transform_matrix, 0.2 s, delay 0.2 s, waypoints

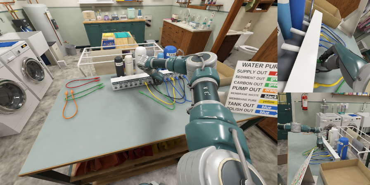R 541 -525 900, 13 -10 -99, -60 -80 0, 1, tips 8 36 125, 25 51 126, 7 54 128, -10 41 62, -22 40 56. Base. Head -36 43. Camera 120 -54 1380, 59 -43 -68, -59 -81 0
matrix: 0.791 -0.599 0.128 0.541 -0.591 -0.801 -0.095 -0.525 0.159 -0.001 -0.987 0.900; gripper: 0.001; thumb: 0.008 0.036 0.125; index: 0.025 0.051 0.126; middle: 0.007 0.054 0.128; ring: -0.010 0.041 0.062; little: -0.022 0.040 0.056
base: 0.000 0.000 0.000
head: -0.627 0.749

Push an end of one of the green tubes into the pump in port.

matrix: 0.792 -0.597 0.126 0.542 -0.590 -0.802 -0.093 -0.524 0.156 0.000 -0.988 0.898; gripper: 0.026; thumb: 0.015 0.025 0.124; index: 0.025 0.068 0.125; middle: 0.006 0.069 0.125; ring: -0.010 0.041 0.064; little: -0.022 0.040 0.058
head: -0.626 0.749
